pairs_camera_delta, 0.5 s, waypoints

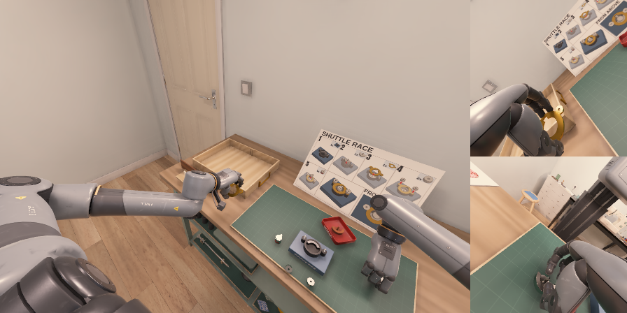R 425 369 545, 1 82 57, -62 45 -64, 4, tips 17 32 108, 25 61 109, 6 44 75, -13 40 66. L -10 131 706, 12 58 81, -65 66 -38, 51, tips 17 -12 124, 27 -80 125, 6 -80 125, -14 -43 57. Camera 1439, 0 -82 -57

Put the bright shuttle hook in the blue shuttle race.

R: position x=+0 y=+3 z=+1 rotation rx=+0.1 ry=+0.1 rz=-0.1 grip=-4 thumb thumb_x=+0 thumb_y=+5 thumb_z=-1 index index_x=-1 index_y=-5 index_z=+0 middle middle_x=+0 middle_y=+0 middle_z=+0 ring ring_x=+0 ring_y=+0 ring_z=+0 | L: position x=+0 y=+0 z=+0 grip=-15 thumb thumb_x=+0 thumb_y=-12 thumb_z=-1 index index_x=+0 index_y=+4 index_z=+0 middle middle_x=+0 middle_y=+6 middle_z=-1 ring ring_x=+0 ring_y=-1 ring_z=+0
